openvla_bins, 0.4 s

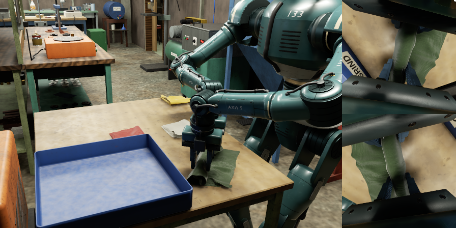R 115 124 1026, -4 95 30, -97 -11 21, 36. L 90 155 942, 0 90 44, 97 11 -23, 35. Base. Camera 518, 2 -93 -37

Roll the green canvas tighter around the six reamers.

128 128 128 128 128 128 61 128 127 128 128 128 128 60 128 128 128
